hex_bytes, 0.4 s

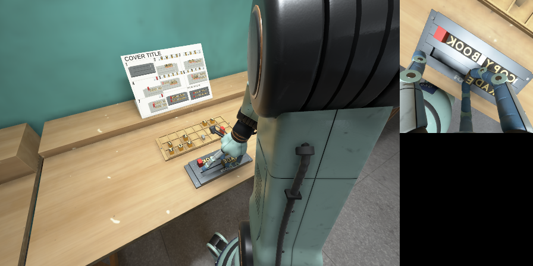R 92 528 393, -24 97 6, 85 18 49, 67, tips 0 -87 145, 16 9 147, -17 9 148. Base. Camera 577, 0 69 72, 100 0 0

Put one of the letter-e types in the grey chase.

7D280B81F8037C080CA24800800800800800800800800800800800800
